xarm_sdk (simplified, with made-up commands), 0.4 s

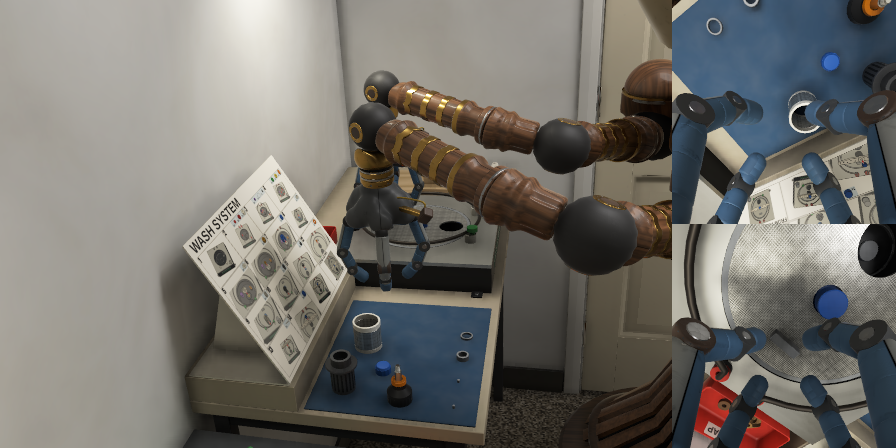R 708 -53 984, 0 0 -100, 9 100 0, 55, tips 0 -37 179, 37 0 179, 0 38 179, -37 0 179. L 674 343 1026, -1 0 -100, -14 99 0, 62, tips 0 41 179, 41 0 179, 0 -41 179, -41 0 179. Camera 507 1494 1679, 19 -88 -43, -98 -17 -10
right.set_servo_cartesian([707.7, -53.2, 983.9, -179.8, 0.0, 174.6])
right.set_gripper_position(239)
right.move_thumb(0.0, -36.9, 178.7)
right.move_index(37.3, 0.2, 178.8)
right.move_middle(0.3, 37.6, 178.5)
right.move_ring(-37.2, -0.1, 178.8)
left.set_servo_cartesian([674.2, 343.4, 1025.5, -179.9, -0.4, -172.0])
left.set_gripper_position(269)
left.move_thumb(0.0, 41.0, 178.5)
left.move_index(40.5, 0.0, 178.7)
left.move_middle(0.0, -40.5, 178.8)
left.move_ring(-40.5, 0.1, 178.9)

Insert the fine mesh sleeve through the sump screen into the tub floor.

right.set_servo_cartesian([707.5, -53.0, 987.4, -179.8, -0.1, 174.7])
right.move_index(38.4, 0.2, 178.6)
right.move_ring(-37.3, -0.1, 178.9)
left.set_servo_cartesian([712.9, 352.9, 983.5, -180.2, -0.1, -135.1])
left.set_gripper_position(272)
left.move_thumb(0.0, 41.2, 178.5)
left.move_index(41.0, 0.0, 178.7)
left.move_middle(0.0, -41.0, 178.8)
left.move_ring(-41.2, 0.1, 178.7)
